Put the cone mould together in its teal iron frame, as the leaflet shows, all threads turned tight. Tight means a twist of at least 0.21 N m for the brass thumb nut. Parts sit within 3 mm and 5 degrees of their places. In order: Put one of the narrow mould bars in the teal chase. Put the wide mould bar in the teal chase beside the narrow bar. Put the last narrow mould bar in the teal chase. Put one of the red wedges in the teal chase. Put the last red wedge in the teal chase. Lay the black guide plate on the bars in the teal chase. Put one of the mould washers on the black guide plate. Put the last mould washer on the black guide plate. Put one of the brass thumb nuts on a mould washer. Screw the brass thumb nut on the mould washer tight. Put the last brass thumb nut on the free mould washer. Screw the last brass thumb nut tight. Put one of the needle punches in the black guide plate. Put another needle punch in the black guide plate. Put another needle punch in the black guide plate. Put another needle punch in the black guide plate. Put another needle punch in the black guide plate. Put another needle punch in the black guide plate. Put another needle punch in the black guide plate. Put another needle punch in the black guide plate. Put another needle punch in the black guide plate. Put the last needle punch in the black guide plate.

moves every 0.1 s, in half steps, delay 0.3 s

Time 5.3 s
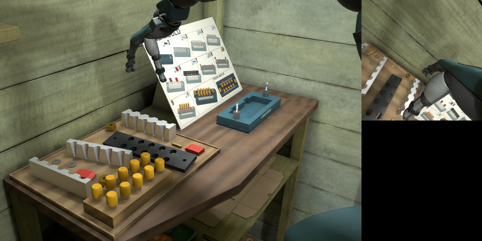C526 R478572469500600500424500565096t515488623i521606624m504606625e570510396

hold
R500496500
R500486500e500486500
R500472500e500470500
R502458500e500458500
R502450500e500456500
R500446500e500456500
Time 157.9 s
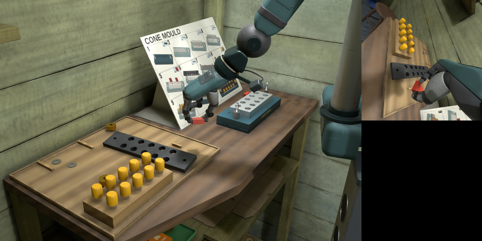C526 R511598458495596526401500484014t515526624i516565626m507545563e594476443

B480500477
B465501464
R501500496 B452501456
R500500498 B444502447
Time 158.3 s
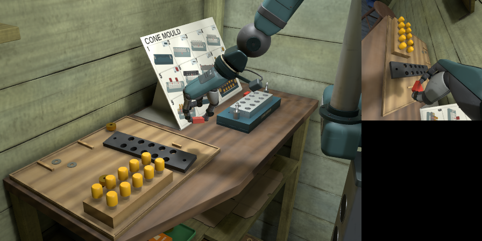C526 R512598459496596526401500486014t515526624i516565626m507545563e594476442

B440502440
R501498502 B440502438
B444502441
B452501448
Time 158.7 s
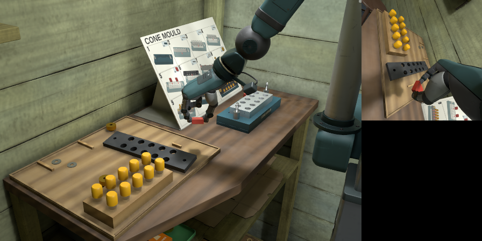C526 R511598458500596527400500502014t515526624i516565626m507545563e590476430

B463500460
B477500475
B490499489
R500500502 B491499499
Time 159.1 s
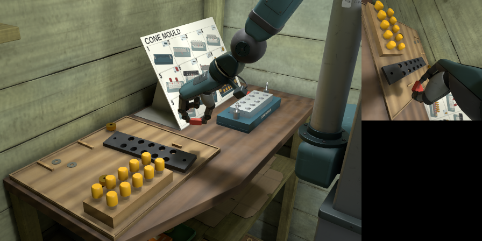C526 R510598456505596527402500518014t515526624i516565626m507545563e583476415

B481499502
B466499504
B454499507
R500498498 B445499509
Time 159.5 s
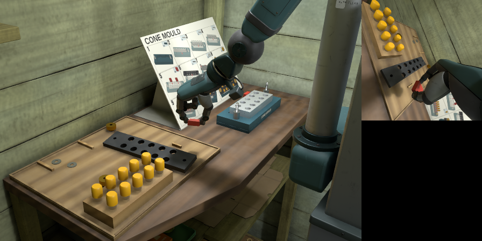C526 R508598455505596526402500521014t515526624i516565626m507545563e580476411

B439499510
B436499510
B435499510
Rt502514497i501487496 B438499510
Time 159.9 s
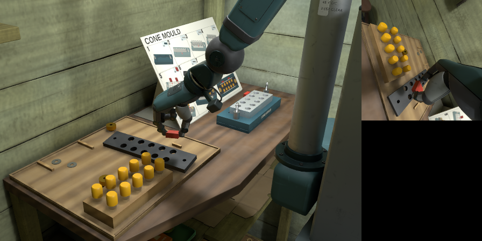C526 R493598436505596526402500519014t515526624i516565626m507545563e568476396

B445499509
B454499507
B465499505
B478499502
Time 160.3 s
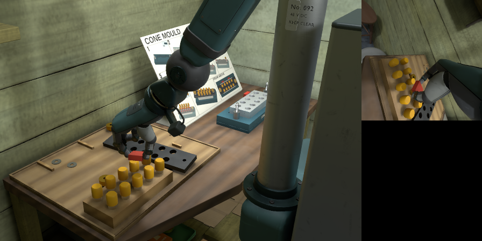C526 R475598412504596527401500515014t516526624i515565625m507545563e551476374

hold
hold
hold
hold
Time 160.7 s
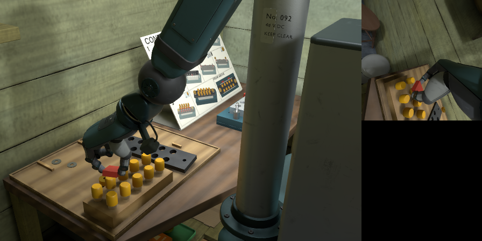C526 R466598399504596527401500514014t516526624i515565625m507545563e541476361

hold
hold
R503498503500502500500 B500500500
R514498520497512503500
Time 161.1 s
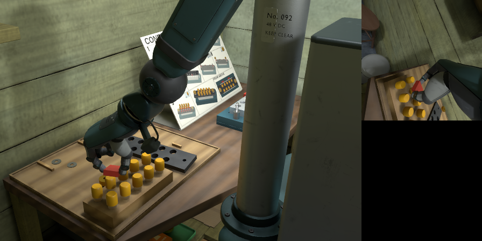C526 R467598400504596527401500514014t516526624i515565625m507545563e541476361

R527500543494524507500
R545500570489538512500
R557498588488548516500
R565498598488552518500
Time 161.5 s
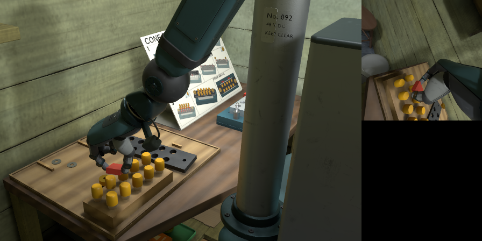C526 R469598403503597525402498520014t516526624i515565625m507545563e542476362

R568498603488552518500
R570500605487554520500t500514496
R571500605489554520500
R573500606491552520500
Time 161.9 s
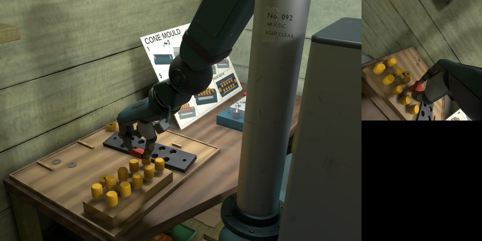C526 R480598420499599515415491552014t516526624i515565625m507545563e545476367

R572498604493550521500
R572500604492550523500
R574500604492550523500
R574500604494548523500
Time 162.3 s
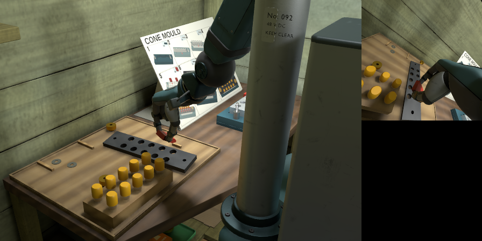C526 R493598441488599508442487580014t516526624i515565625m507545563e550478375

R574498602496546524500
R575500600496546526500
R575500600496544526500
R573502600498542526500
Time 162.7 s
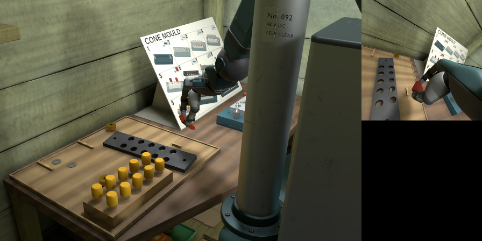C526 R506598462474596509476485596014t516526624i515566625m507545563e554481384

R573502600498540526500
R573500600500540527500
R573500598500538527500
R573500598502538527500
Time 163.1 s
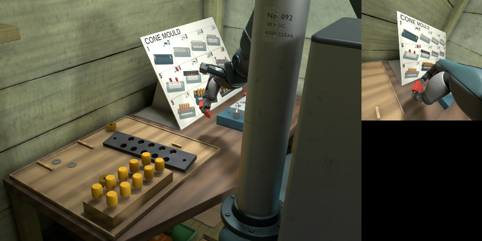C526 R519598483461590516510487599014t515526624i515566625m507545563e558486393

R573502598502536527500
R570502593502534525500
R564502585503530523500
R552500568504524519500
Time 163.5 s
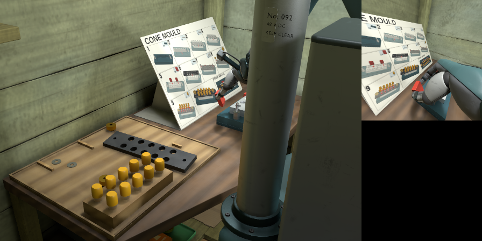C526 R532598504449582528538492592014t515526624i515566625m507545563e563493403

R536500546503516513500
R521498524502508507500
R510498509
hold
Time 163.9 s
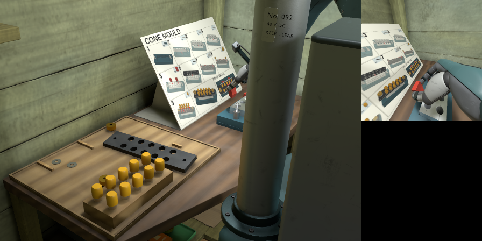C526 R543599520444573539556499583014t515526624i515566625m507545563e567501411

R502500500500500500500
hold
R500502500t500512497i502487497
R498516500t500511497i502489497
R496534499501500502500t500510498
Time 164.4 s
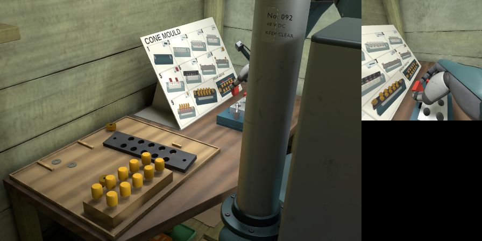C526 R545599522443572540558500582014t515526624i515566625m507545563e568503412

R499542498t501509498i502490497
R505538497500500500500t501508499i501491498
R510528494499500498500i501492498
R513520491
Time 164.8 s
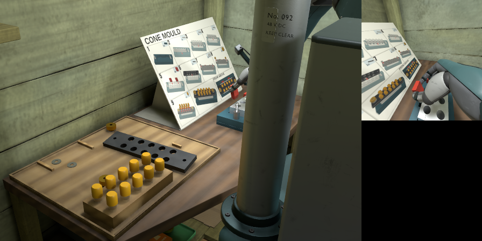C526 R544602522443571541558500582014t514526624i515566626m507545563e568505414

R508516494
R505514497t501508498i501493498
R502510500498500500500
Rm500500501
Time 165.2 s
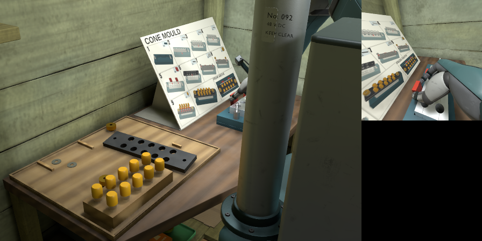C526 R546609521444572540558500581015t514525625i515566625m507545563e568509416

hold
R500498498
hold
hold
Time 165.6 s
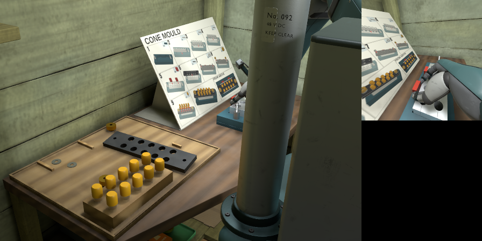C526 R546611521444573540558500581015t515526624i515566625m507545563e568510416

hold
R500498498
hold
hold
Rt501505499i500494499
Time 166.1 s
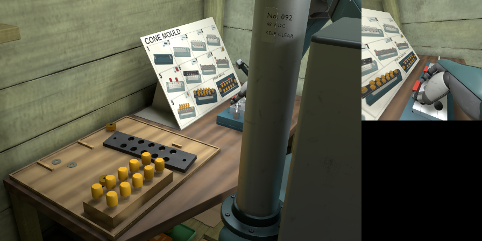C526 R546611521444573540558500581015t515526624i515566625m507545564e568510416

Rt500502500i500498500
Rt500499500i500501500
Rt500497500i501503500
Rt500495500i500504500
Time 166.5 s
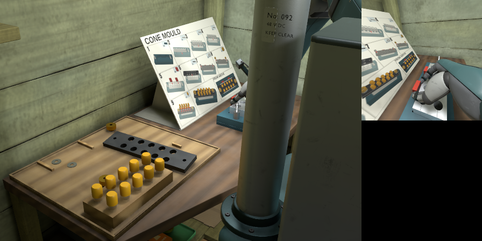C526 R546611521444573540558500581015t515526624i515566625m507545564e568510416

Rt500496500
Rt500498500i500502500m500499503
Rm500499506
Rt501500500i500501500m499500506
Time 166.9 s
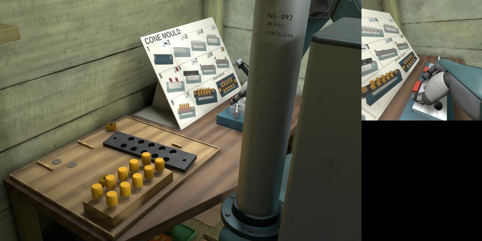C526 R546611521444573540558500581019t514523624i515570626m507545564e568510416

Rm499500506
Rm500500504
Rm500500503
Rm500500502
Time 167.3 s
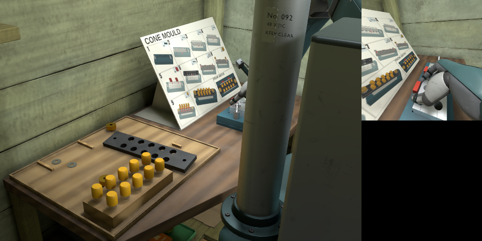C526 R546611521444573540558500581022t514521624i515572626m507544569e568510416

R500498500
R500484500
R499470498
R491472487500498500500
R480484479500496500500
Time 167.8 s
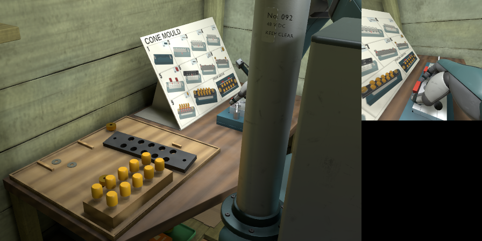C526 R546611521444573540558500581022t515521624i515572626m506543574e568510416

R478496478
R481504483500496500500
R490506489500498500500
hold
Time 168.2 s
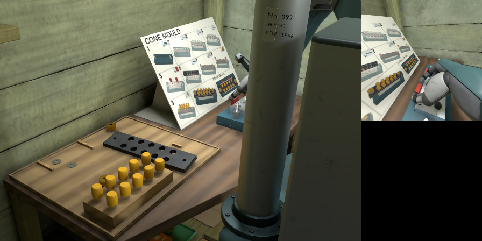C526 R544606518443573539557500582022t515521624i515572626m506543574e568505414

hold
hold
R500502500
R498506500
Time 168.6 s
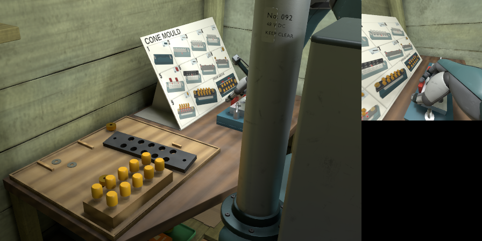C526 R542607516443573538556500583022t515521624i515572626m506543574e567505413

R499508498
R499512498
R499516498
R497516497i500499499
R497514497
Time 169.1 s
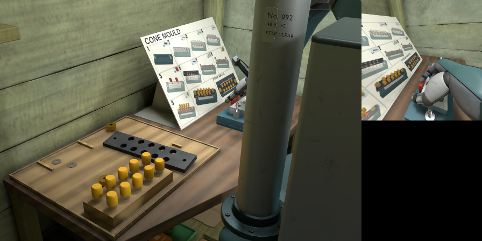C526 R542607516443572539556500583022t515521624i515573626m506543574e567505413

R496512499500500500500
R498508500
hold
Ri499501501
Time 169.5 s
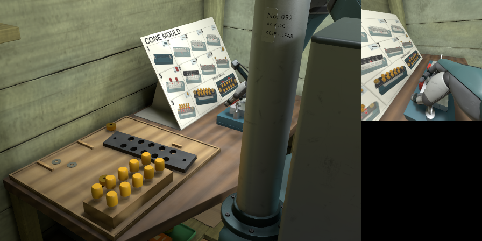C526 R541610516443572538556500583022t515521624i516571625m506544574e566507414

Ri499502501
hold
R497494497i498503501
R495472497498498500500
R477458484497492495500
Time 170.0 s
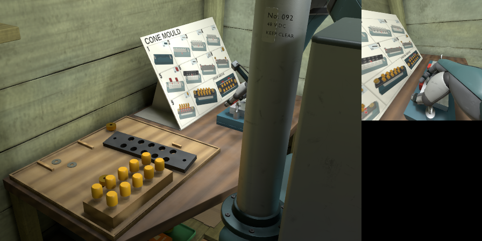C526 R541610516443572539556500583021t515521624i516571625m506544574e566507414

R448462459495482488500i501499499
R426476441492474484500
R417488435490470481500
R413492434493468480500
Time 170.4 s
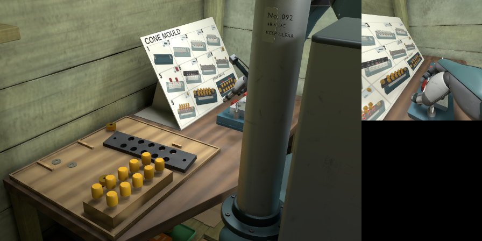C526 R538605513443574535552499585023t515521624i514574626m506544574e566503412

R413492434493468480500
R413494434492468482500
R415494434494468482500
R414494436494468482500
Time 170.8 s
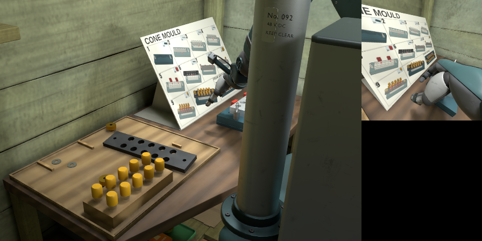C526 R522603499449584519533498595022t515521624i515572625m506544574e560496405

R414494436494466482500
R416494437496466483500
R418492437496466483500
R418494437495466485500
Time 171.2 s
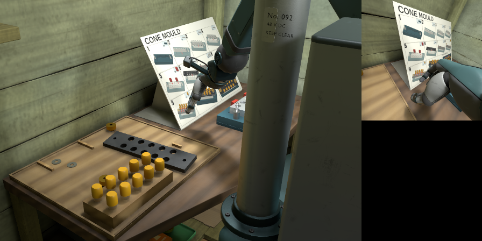C526 R505602485457590504510500600022t515521624i515572625m506544574e553492399

R418494437495466485500
R420494438497466485500
R420494438497466485500
R421496436497466485500
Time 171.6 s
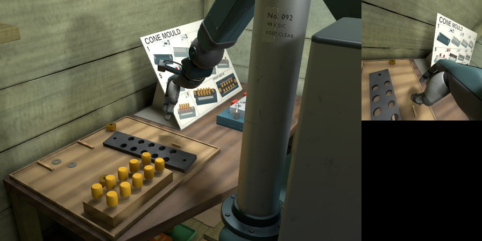C526 R489601471470595493485502599022t515521624i515572625m506544574e547490393

R420496438497466485500
R422494438499466485500
R423494436499466485500
R423496436499466485500
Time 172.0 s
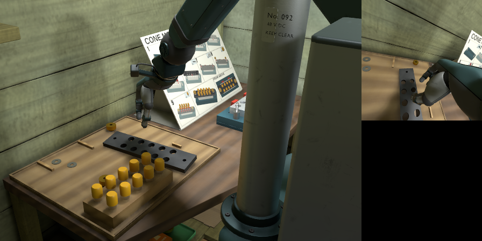C526 R474600458484598486462507592022t515521624i515572625m506544574e540490389

R421496436499466485500
R421496436499466487500
R423496436501466488500
R423494436501466488500
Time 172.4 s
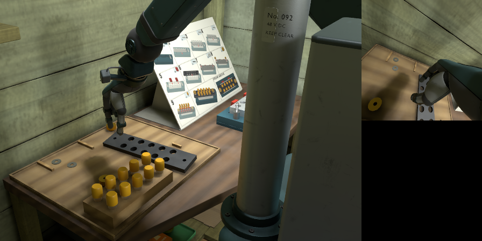C526 R459599445498599483441513580022t515521624i515572625m506544574e533492385

R423496436499466485500
R431496443501470488500
R447498454500476492500
R468498470501486496500
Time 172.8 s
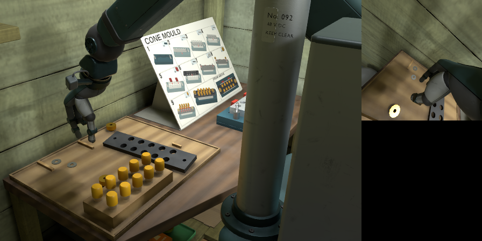C526 R443598433512598485424519562022t515521624i515572625m506544574e525496381

R485498486500494498500
hold
hold
hold
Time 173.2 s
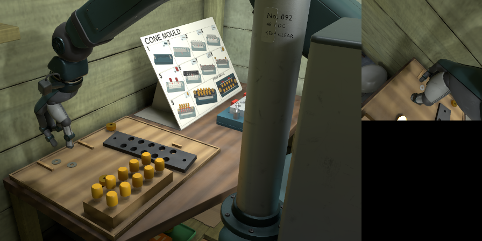C526 R434598425520597488417524551022t515521624i515572625m506544574e518501378

B503500499
B512500498
R502500500 B524500495
B537500492
B547500489
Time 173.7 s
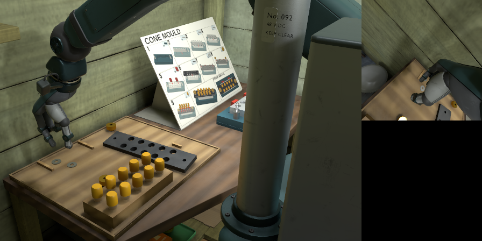C526 R434597425520597488417524550022t515521624i515572625m506544574e518502379

B556499488
B562499486
B566499486
B566499487
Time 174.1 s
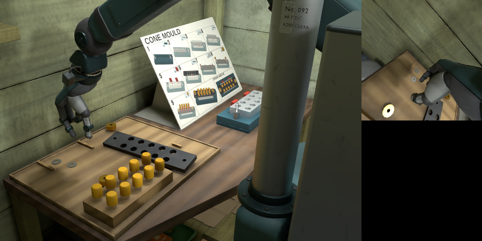C526 R444598439520597487418524552022t515521624i515572625m506544574e527502391

B564499487
B559499488
B552499489
B542500492
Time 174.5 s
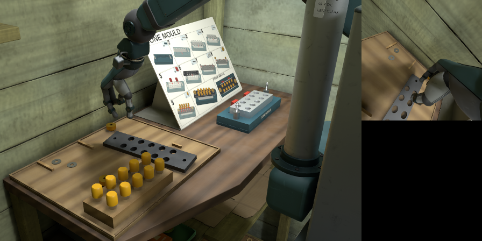C526 R465598466519597486420524556022t515521624i515572625m506544574e546502414

B530500495
B517500496
B507500500
B508500511
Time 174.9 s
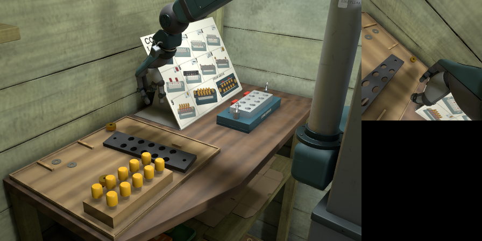C526 R483598487519597486422524558022t515521624i515572625m506544574e562502433

B517500526
B529501541
R501500502 B538502554
R499500498 B545503564
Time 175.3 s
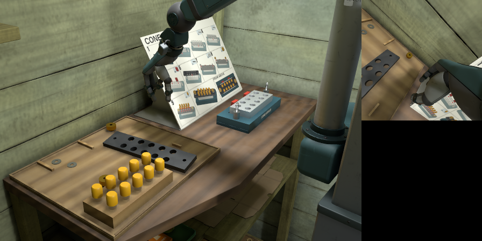C526 R486598490519597486422524558022t515521624i515572625m506544574e565502436

B550503570
R500498500 B553504574
B554504576
R499500498 B553504574
